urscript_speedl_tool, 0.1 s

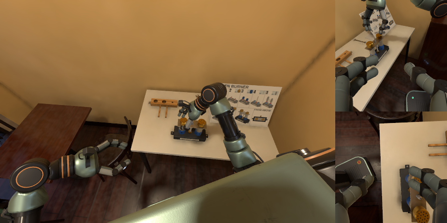R 69 568 367, -42 90 6, 10 -3 100, 57, tips 0 -38 145, 12 36 147, -12 36 146. L -156 482 172, 80 46 38, 37 11 -92, 42, tips 0 30 146, 12 -29 147, -12 -29 147. Base. Head -18 53. Camera 884, 0 80 60, 100 0 0

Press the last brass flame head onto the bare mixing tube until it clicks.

speedl(in_tool([0.153, -0.177, -0.052, 0.19, 0.86, -0.52]), a=5) # right
rq_move(138) # right
set_thumb([0.000, 0.000, 0.000]) # right
set_index([0.000, 0.000, 0.000]) # right
set_middle([0.000, 0.000, 0.000]) # right
speedl(in_tool([0.000, 0.000, 0.000, 0.00, 0.00, 0.00]), a=5) # left
rq_move(170) # left
set_thumb([0.000, 0.000, 0.000]) # left
set_index([0.000, 0.000, 0.000]) # left
set_middle([0.000, 0.000, 0.000]) # left
set_base([0.000, 0.000, 0.00])
set_head([0.00, 0.00])
